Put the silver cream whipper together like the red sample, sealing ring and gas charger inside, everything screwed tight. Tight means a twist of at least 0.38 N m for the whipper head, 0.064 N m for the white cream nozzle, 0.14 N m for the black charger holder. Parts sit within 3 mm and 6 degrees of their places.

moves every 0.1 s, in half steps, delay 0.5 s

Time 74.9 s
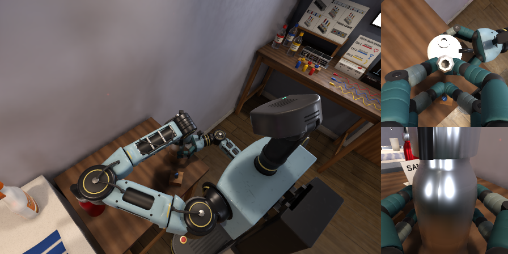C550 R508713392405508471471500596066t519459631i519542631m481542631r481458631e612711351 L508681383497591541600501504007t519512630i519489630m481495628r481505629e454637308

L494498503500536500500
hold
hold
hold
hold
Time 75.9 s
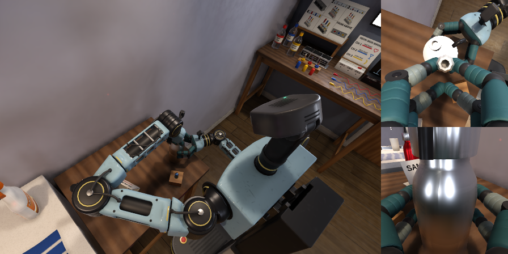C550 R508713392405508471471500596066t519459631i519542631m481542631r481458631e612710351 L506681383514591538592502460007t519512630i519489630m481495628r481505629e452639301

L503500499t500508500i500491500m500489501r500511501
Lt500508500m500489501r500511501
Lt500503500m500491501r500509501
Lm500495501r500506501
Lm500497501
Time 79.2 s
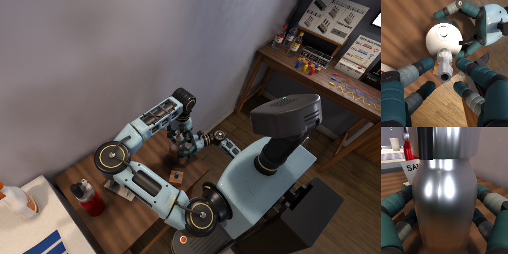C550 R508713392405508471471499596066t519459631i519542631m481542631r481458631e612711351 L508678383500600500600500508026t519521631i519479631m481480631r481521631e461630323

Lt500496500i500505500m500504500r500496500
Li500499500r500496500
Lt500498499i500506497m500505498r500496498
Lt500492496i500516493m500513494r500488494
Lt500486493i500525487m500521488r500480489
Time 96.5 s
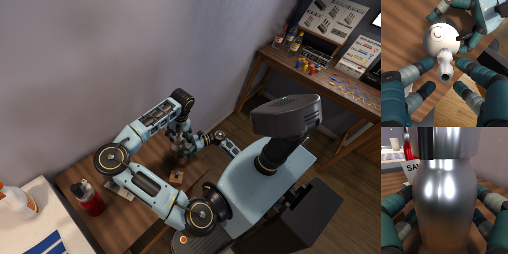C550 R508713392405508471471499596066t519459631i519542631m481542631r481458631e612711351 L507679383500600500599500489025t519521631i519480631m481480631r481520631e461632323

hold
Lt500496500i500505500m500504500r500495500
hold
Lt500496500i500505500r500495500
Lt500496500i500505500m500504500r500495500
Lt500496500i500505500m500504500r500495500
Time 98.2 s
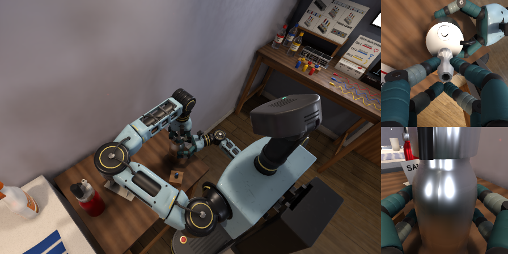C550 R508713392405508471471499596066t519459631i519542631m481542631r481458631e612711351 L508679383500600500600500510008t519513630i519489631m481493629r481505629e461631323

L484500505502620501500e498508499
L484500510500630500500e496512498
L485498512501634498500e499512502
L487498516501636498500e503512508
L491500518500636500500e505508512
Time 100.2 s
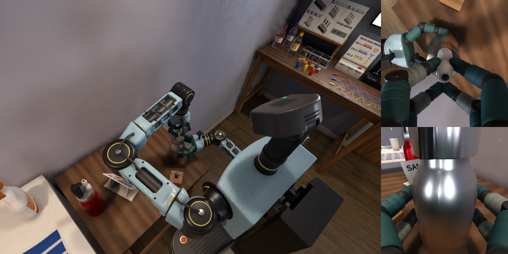C550 R508713392405508471471500596066t519459631i519542631m481542631r481458631e612711351 L507679392499600500401500485007t519512630i519489631m481493628r481504628e464637330

L511500483500628500500
L508500484500610500500e496506495
L505500487500580500500e497500496
L502500492500548500500
hold
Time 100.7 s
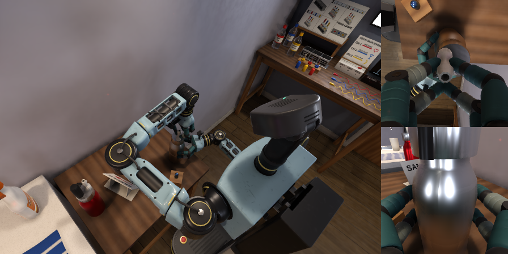C550 R508713392405508471471500596066t519459631i519542631m481542631r481458631e612711351 L512679391500600500431500572007t519512630i519489631m481493628r481504628e465638331

hold
hold
hold
Lt500488495i500519490m500514493r500486492
Lt500496499i500507498m500505498r500495498
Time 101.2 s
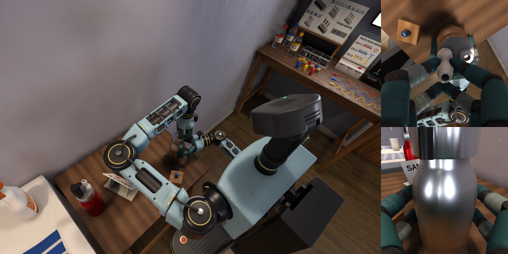C550 R508713392405508471471500596066t519459631i519542631m481542631r481458631e612710351 L513680388500600500487500599007t519512630i519489631m481493628r481504628e464639331

Lt500501500i500499500m500499500r500501500
Lt500503500i500497500m500497500r500503500
Lt500505500i500496500m500495500r500505500
Lt500508500i500492499m500491501r500512501
Lt500505501i500493500m500491502r500512502
L503498499i500495500m500492502r500510502
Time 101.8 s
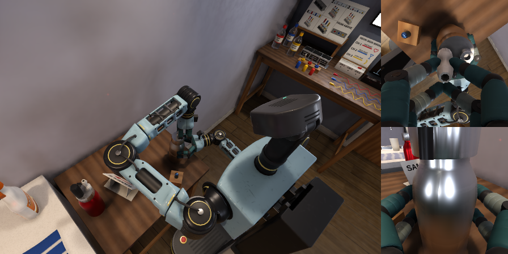C550 R508713392405508471471500596066t519459631i519542631m481542631r481458631e612711351 L513679388500600500488500599007t519512630i519489631m481493628r481504628e464639331

Li500498500r500506501
hold
L501498498500496500500
L499500502500474500500m500499500
L499500506500446500500
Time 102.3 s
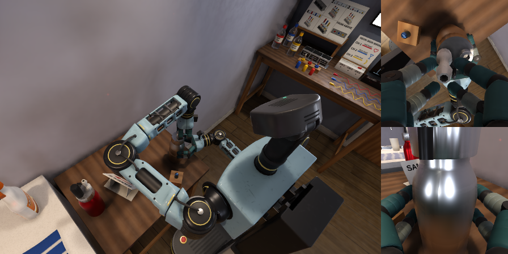C550 R508713392405508471471499596066t519459631i519542631m481542631r481458631e612711351 L513680388500600500488500599021t519519630i519482631m481486629r481512629e464639331

L495500513500414500500
L494500515500390500500
L489500517500374500500e502488501
L486500513500366500500e502488501
L481498510500364500500
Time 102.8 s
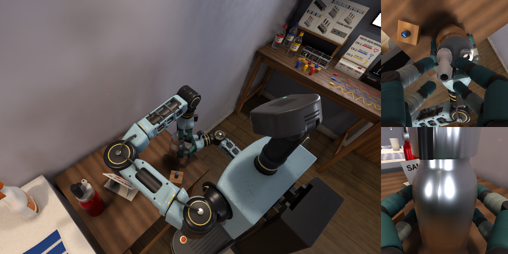C550 R508713392405508471471499596066t519459631i519542631m481542631r481458631e612711351 L513679388500600500485500599025t519520631i519479631m481480631r481520631e464639331

L480498508499364502500
L478498502499364502500
L480500499499364502500
L480500494500364500500e491492486
L480500490500364500500
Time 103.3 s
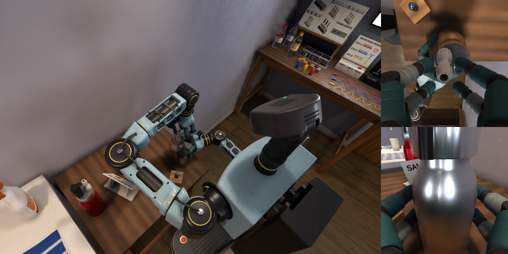C550 R508713392405508471471499596066t519459631i519542631m481542631r481458631e612711351 L511680391500600500422500563025t519520631i519479631m481480631r481520631e465638331

L482498486500364500500
L486498484500364500500
L490498481500364500500
L492498480499364502500e490490481
L496498478499364502500e491486482
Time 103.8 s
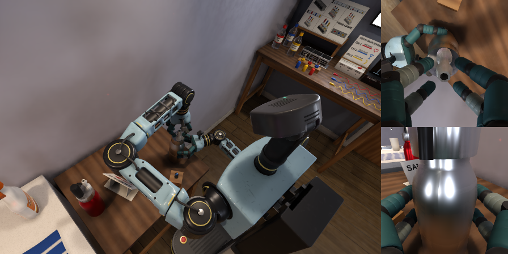C550 R508713392405508471471499596066t519459631i519542631m481542631r481458631e612711351 L507679392500600500404500471025t519520631i519479631m481480631r481520631e464637330

L500500478499364502500e491486482
L505500478500364500500e494488486
L508498480500364500500
L513498480500364500500
L516500481500364500500
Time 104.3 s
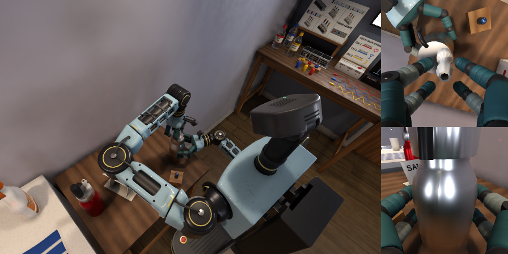C550 R508713392405508471471499596066t519459631i519542631m481542631r481458631e612710351 L504679389500600500469500405025t519520631i519479631m481480631r481520631e462636326

L519500485500364500500
L521500490500368500500
L519498494500382500500e504484502
L517498498500402500500
L513498498500436500500
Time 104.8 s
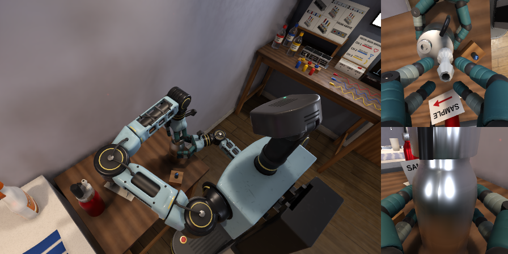C550 R508713392405508471471499596066t519459631i519542631m481542631r481458631e612711351 L504679385500600500560500420025t519520631i519479631m481480631r481520631e460634323

hold
hold
hold
hold
hold
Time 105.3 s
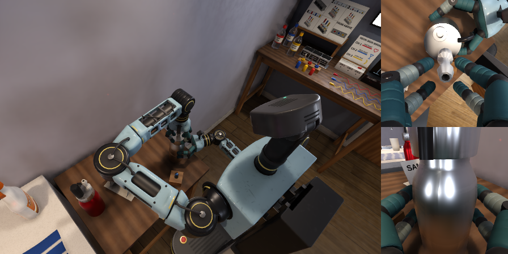C550 R508713392405508471471499596066t519459631i519542631m481542631r481458631e612711351 L508679383500600500600500496025t519520631i519479631m481480631r481520631e461631323

Lt499495500i500504500m500505500r500496500
hold
Lt500495500i500504500r500496500
Lt500495500i500504500m500505500r500496500
Lt500495500i500504500m500505500r500496500
Lt500497500i500504500m500505500r500496500
Lt500500499i500504500m500505500r500496500
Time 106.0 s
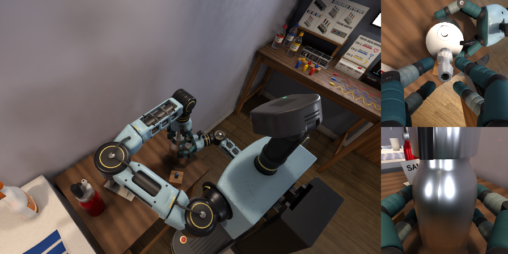C550 R508713392405508471471499596066t519459631i519542631m481542631r481458631e612710351 L508679383500600500599500510024t519519631i519479631m481480631r481520631e461631323

Li500504500m500505500r500496500
Li500499500m500505500r500496500
Li500499500m500505500r500496500
Lt500500501m500504500r500496500
Lr500496500
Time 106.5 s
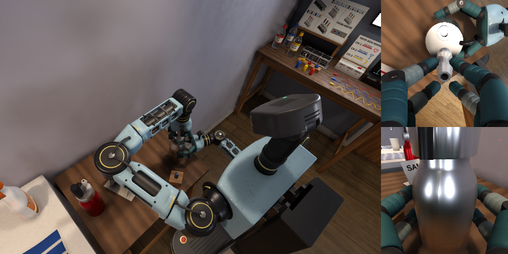C550 R508713392405508471471499596066t519459631i519542631m481542631r481458631e612710351 L509679383500600500600500510011t519513632i519485631m481488631r481514631e461631323

Lt500499500i500502500r500499500
Lt500489496i500516494m500515493r500485493
Lt500481490i500528485m500528482r500473483
Lt500476487i500535478m500534475r500466476
L498500499500514500500
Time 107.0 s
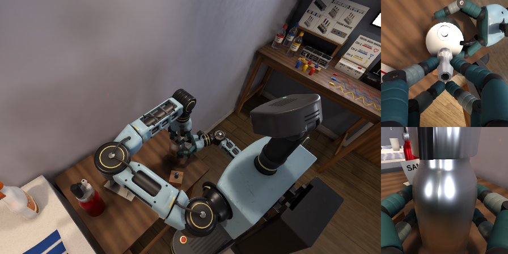C550 R508713392405508471471499596066t519459631i519542631m481542631r481458631e612710351 L508679383500600500600500510013t519515632i519486631m481494632r481508631e461631323

L494498499500538500500t500478488
L488500501500572500500r500468477
L485500503500604500500
L481500506500628500500e496512495
L481500510501640498500e498510499
L483500516501646498500e499510502
L486500518501648498500e503512508
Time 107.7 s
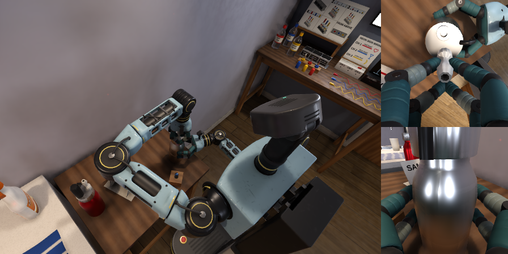C550 R508713392405508471471499596066t519459631i519542631m481542631r481458631e612710351 L508679383500600500600500506007t519512630i519489631m481496631r481506631e461631323

L492500520503648499500e506512514
L495500522502648501500e509510518
L501500523502646501500e509512518
L506500523500646500500e511510522
L511500522500646500500e513506523
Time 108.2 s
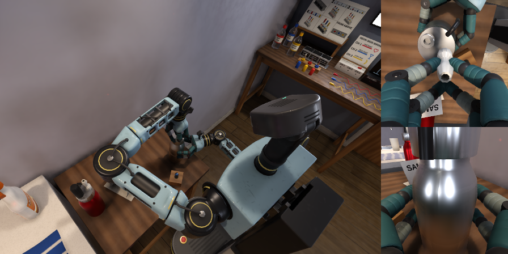C550 R508713392405508471471499596066t519459631i519542631m481542631r481458631e612711351 L504680384500600500568500427007t519512630i519489631m481496631r481506631e460634323

L515500519501648498500
L519500516501648498500
L521498511501648498500
L523498508502648501500e511504517
L524500501502648501500e511500514
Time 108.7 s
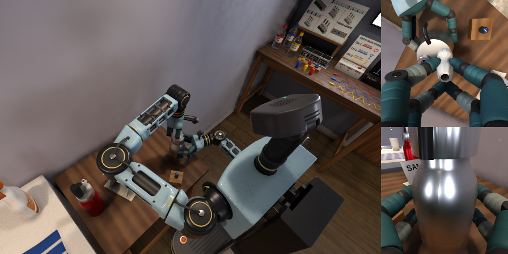C550 R508713392405508471471500596066t519459631i519542631m481542631r481458631e612711351 L503680388500600500481500402006t519512630i519489631m481496631r481506631e462636326

L524500497502646501500
L524500492501646498500
L522500489501640498500
L516500486500630500500
L513498484500616500500e500500500
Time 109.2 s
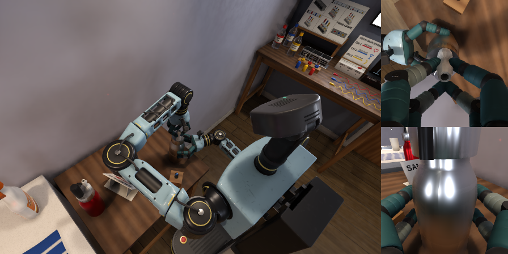C550 R508713392405508471471500596066t519459631i519542631m481542631r481458631e612711351 L507680392501600499403501477007t519512630i519489631m481496631r481506631e464638330

L510500485500602500500
L507500486500588500500
L505500487500574500500
L503498490500556500500
hold
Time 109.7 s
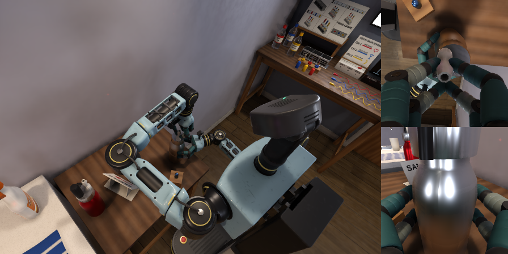C550 R508713392405508471471499596066t519459631i519542631m481542631r481458631e612711351 L511680391500600500428500570006t519512630i519489631m481496631r481506631e465639332

hold
hold
hold
hold
Lt499489495i500519491m500518490r500482490
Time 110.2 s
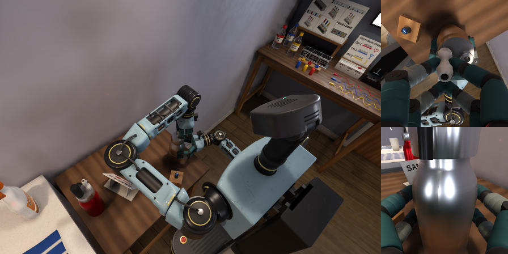C550 R508713392405508471471499596066t519459631i519542631m481542631r481458631e612711351 L513680388500600499482500598007t519512630i519489631m481496631r481506631e465639331

Lt500501500i500501500m500499500r500499500
Lt500502500i500498500m500498500r500502500
Lt500504500i500496500m500496500r500504500
Lt500510500i500490500m500485500r500513500
Lt500519500i500481499m500478500r500520500
Lt499512501i500486500
Li500492500
hold
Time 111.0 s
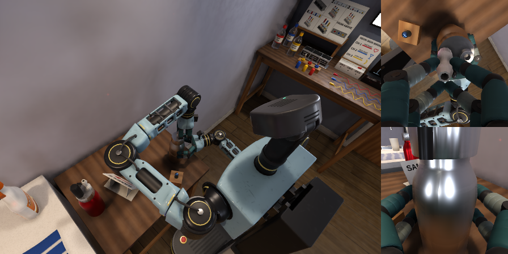C550 R508713392405508471471499596066t519459631i519542631m481542631r481458631e612711351 L513680388500600499487501599012t519514631i519486631m481494631r481508631e465640331

hold
Lr500501500
hold
L501490498
L501472498e504476502
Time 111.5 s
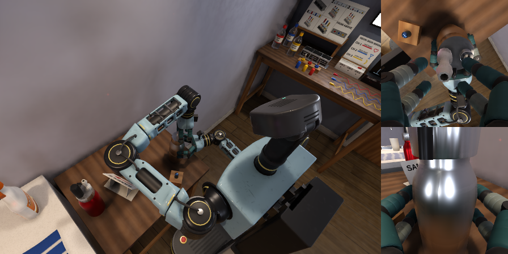C550 R508713392405508471471499596066t519459631i519542631m481542631r481458631e612711351 L513680388500600499488501599042t519529631i519471631m481473631r481527631e465640331

L503452499e502458496
L502438501500498500500e505448498
L502434496501486498500e505442491
L500434491501464498500e502438483
L500442475504438497500e495444470
L502454458504416497500e485456459
L503470443505400496500
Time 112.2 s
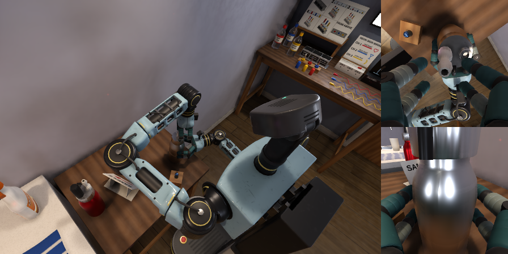C550 R508713392405508471471499596066t519459631i519542631m481542631r481458631e612711351 L513676388500600499488500599042t518529631i519471631m481471631r481528631e465637331

L502486436503392495500
L501504437501388494500
L501518442502388492500e477494445
L499528450500388491500e479496446
L500536457501388489500e481500450
